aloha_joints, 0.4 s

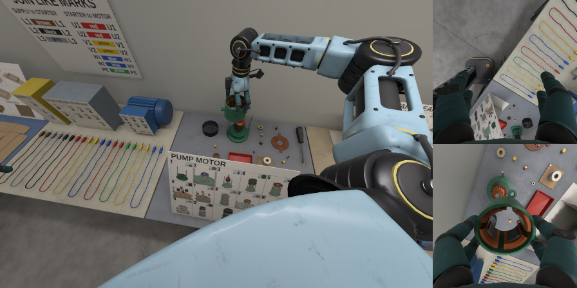R joints 100 58 -105 91 -85 84 40, 511 -313 257, -1 0 -100, -99 12 1, 81, tips 19 -48 131, 19 49 131, -19 49 131, -19 -48 131. L joints 136 83 -123 113 -80 100 29, 399 382 354, 0 0 -100, 100 0 0, 112, tips 19 66 131, 19 -66 131, -19 -66 131, -19 66 131. Torso joints 850. Base. Head -26 57. Camera 118 -31 686, 48 -23 -84, -43 -90 0
[2.372, 1.447, -2.142, 1.973, -1.399, 1.743, 0.514, 1.00, 0.019, 0.066, 0.131, 0.019, -0.066, 0.131, -0.019, -0.066, 0.131, -0.019, 0.066, 0.131, 1.750, 1.005, -1.835, 1.597, -1.478, 1.459, 0.698, 0.72, 0.019, -0.048, 0.131, 0.019, 0.049, 0.131, -0.019, 0.049, 0.131, -0.019, -0.048, 0.131, 0.850, 0.000, 0.000, 0.000, -0.450, 1.000]

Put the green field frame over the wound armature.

[2.372, 1.454, -2.143, 1.977, -1.403, 1.743, 0.512, 1.00, 0.019, 0.066, 0.131, 0.019, -0.066, 0.131, -0.019, -0.066, 0.131, -0.019, 0.066, 0.131, 1.732, 1.046, -1.826, 1.485, -1.483, 1.463, 0.542, 0.59, 0.019, -0.008, 0.123, 0.019, -0.010, 0.113, -0.019, -0.012, 0.112, -0.019, 0.011, 0.111, 0.851, 0.000, 0.000, 0.000, -0.447, 1.000]
